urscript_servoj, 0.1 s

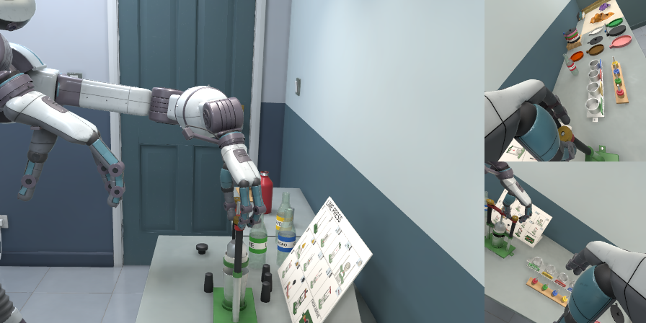R joints -2 65 59 129 79 -97 17, 432 -542 444, 0 0 -100, 100 0 0, 119, tips 21 -14 152, 30 130 154, 6 130 155. L joints 100 12 -81 85 72 -60 16, 729 -240 290, -1 0 -100, -53 85 1, 33, tips 21 -31 153, 30 -85 154, 5 -84 154. Torso joints 510. Base. Camera 658 -1318 702, 7 97 -25, 100 -6 4
servoj([-0.0262, 1.1297, 1.0223, 2.2528, 1.3768, -1.7006, 0.2941]) # right
rq_move(0) # right
set_thumb([0.021, -0.014, 0.152]) # right
set_index([0.030, 0.130, 0.154]) # right
set_middle([0.006, 0.130, 0.155]) # right
servoj([1.7478, 0.2085, -1.4218, 1.4828, 1.2531, -1.0522, 0.2747]) # left
rq_move(184) # left
set_thumb([0.021, -0.031, 0.153]) # left
set_index([0.030, -0.085, 0.154]) # left
set_middle([0.005, -0.084, 0.154]) # left
set_torso([0.510])
set_base([0.000, 0.000, 0.0000])

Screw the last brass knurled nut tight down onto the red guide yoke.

servoj([-0.0256, 1.1299, 1.0239, 2.2529, 1.3771, -1.7013, 0.2936]) # right
servoj([1.7630, 0.1930, -1.4525, 1.5541, 1.0025, -1.1683, 0.7691]) # left
rq_move(183) # left
set_middle([0.005, -0.085, 0.154]) # left
set_base([0.000, 0.000, 0.0001])
